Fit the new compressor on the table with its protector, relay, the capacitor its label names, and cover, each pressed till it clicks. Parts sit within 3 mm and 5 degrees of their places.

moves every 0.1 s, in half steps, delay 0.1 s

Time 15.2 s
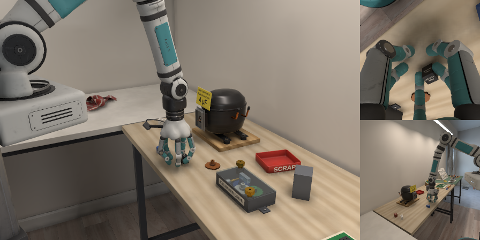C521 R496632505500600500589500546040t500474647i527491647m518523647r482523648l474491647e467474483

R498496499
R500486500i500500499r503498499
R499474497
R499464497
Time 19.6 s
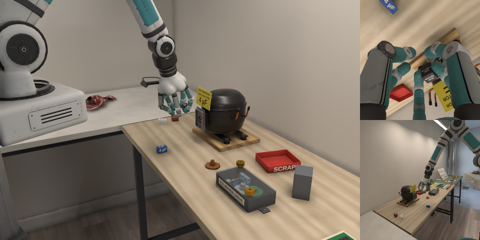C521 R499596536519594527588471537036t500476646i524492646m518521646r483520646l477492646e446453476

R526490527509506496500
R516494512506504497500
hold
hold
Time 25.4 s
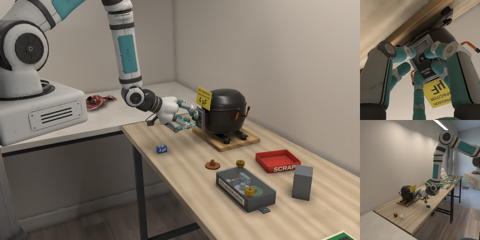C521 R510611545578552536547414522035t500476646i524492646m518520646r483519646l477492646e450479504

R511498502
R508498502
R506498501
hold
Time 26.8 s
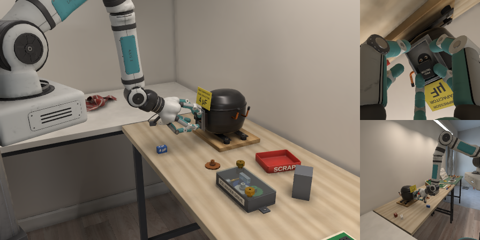C521 R511612546578551536546414522052t500463647i536488647m519526645r481527645l465488647e451480504

R499494497m507511503r493510502
R490494494m507511503
R479500492502500497500m507510502r494509502
R472508493503500495500
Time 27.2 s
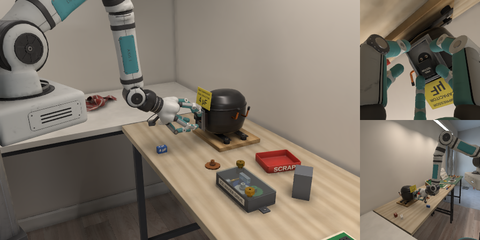C521 R510611545578551536546414522062t500462647i536488647m522532646r477533646l464488647e450480504

R471514494503500495500m500499500r502497500
R477512496504500493500m497494500r503494500
R486506496m496493500r504494500
Rm497495500
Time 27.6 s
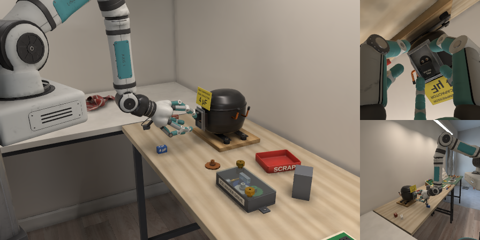C521 R505614544580547537542412520067t500462647i536488647m525536647r475535647l464488647e448484509

R500498496m498497500
Rm499499500
Rm500500499
hold
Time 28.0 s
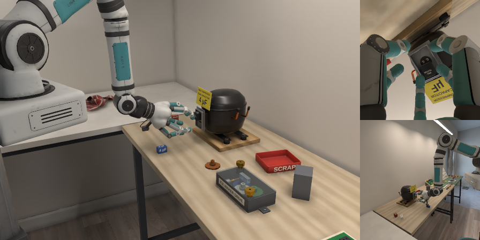C521 R504614544581546537542411520060t500462647i536488647m522531647r478531647l464488647e447484509

R501500505
R502500517502498501500
R506500522r500499499
R512498519500498500500
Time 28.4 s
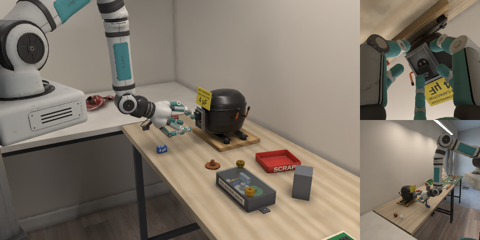C521 R504614547580546538542411520060t500462647i536488647m522531646r478531647l464488647e447485509

R516498512
R518498508
R521496508r499504502
R524496510r497508504
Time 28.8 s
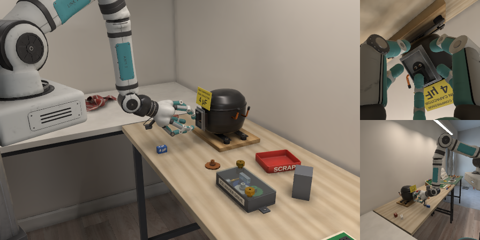C521 R507614550580546538542411520055t500462647i536488647m523531646r480523643l464488647e448485509

R525496512r496512505
R527496513r494517507
R527498513501498503500r492520508
Rr490524510
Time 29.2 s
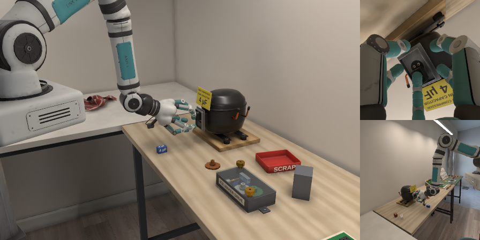C521 R509613550581545538541411520050t500462647i536488647m523531646r482516640l464488647e449485509

R517502510r488528511
R506504506r487531511
R497506498r486534510
R487504487r486535508
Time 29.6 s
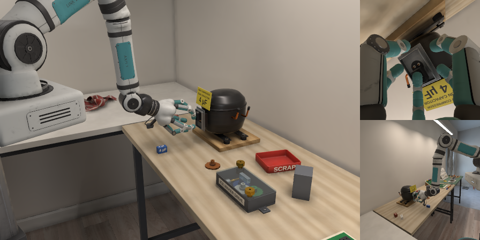C521 R507614550580546538541411520053t500462647i536488647m523531646r480520643l464488647e448485509

R484498476r487534506
R488494470r488530503
R495496474r490521501
Rr495512500
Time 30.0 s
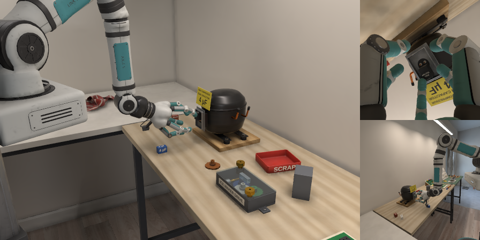C521 R504614545580546539542411520072t500462647i536488647m523531646r472549650l464488647e447485509

Rr505487498
R498498496r509478497
Rr508479497
hold
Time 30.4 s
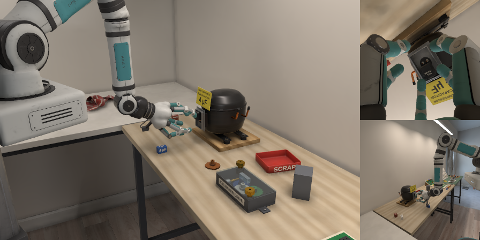C521 R504615544580546539542411520066t500462647i536488647m523531646r474539648l464488647e448484509

R494490494497496505500t500496500i503499500m502502500r500497499l496499500
R480474486494490515500t500493500i506498500m504505500r497503499l494498500
R468458484489482526500l494498500
R458450485485472533500m502503500
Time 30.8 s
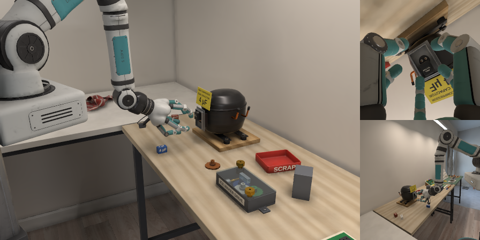C521 R501611543574554541547416525068t500457647i540487647m525534647r475534647l460487647e447479506

R460454502482464534500
R469464526477458531500
R482476554470452524500
R495490583464444514500
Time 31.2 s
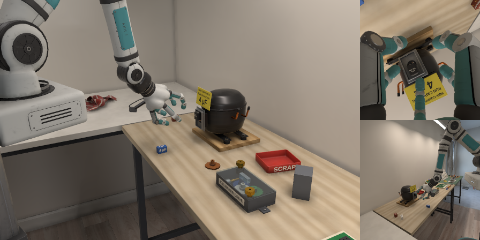C521 R492603547546575548554434552073t500455647i542486647m526536647r474536646l458486647e444461490

R506502601461444507500
R510506606458452508500
R508504600459458511500
R505502586462460510500
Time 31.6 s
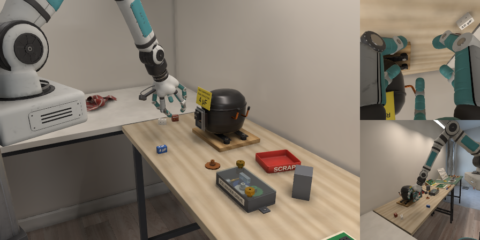C521 R493604568524590536531458585073t500455647i542486647m526536647r474536646l458486647e445464494

R502504575463460511500
R504504568466462510500
R506506564473464510500
R506508561479468508500
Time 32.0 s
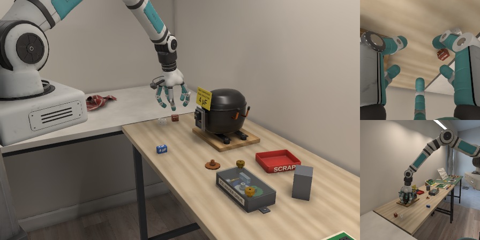C521 R494606587507599512502488599073t500455647i542486647m526536647r474536646l458486647e448483508

R505512559482470508500
R504524553487472506500
R503536546490476506500
R502546532494484503500
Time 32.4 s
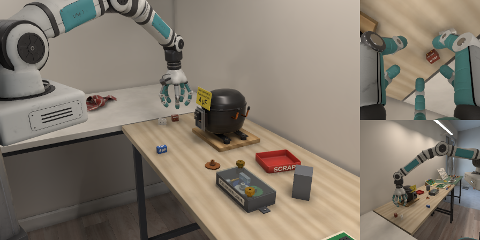C521 R494611597501600502483498599073t500455647i542486647m526536647r474536646l458486647e450499514

R503556515497492501500
R501552505
R500542500503498499500
R499522497
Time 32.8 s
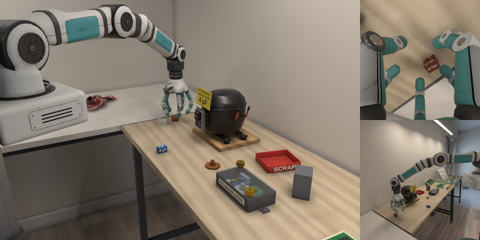C521 R494623601500600499477501597073t500455647i542486647m526536647r474536646l458486647e451518518

hold
hold
hold
R499498497
R499500497
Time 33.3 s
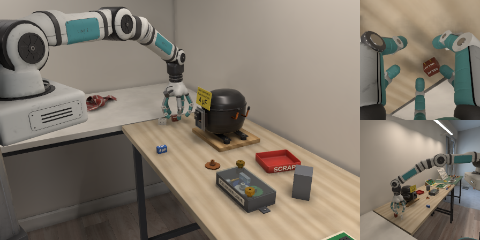C521 R494625601500600500477500597073t500455647i542486647m526536647r474536646l458486647e451520518

R498502499
R497506501
R497512498
R498518496
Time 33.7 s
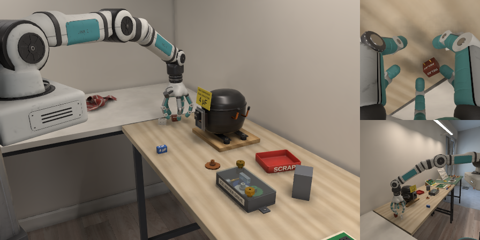C521 R494626601500600500477500597073t500455647i542486647m526536647r474536646l458486647e451522518

R500520496
R500518496t500504500i497501500m498498500r501498500l503501500
R499510497t500507500i493502500m496495500r503495500l507502500
R499504497t500510500i491503500m495492500r505493500l510503500
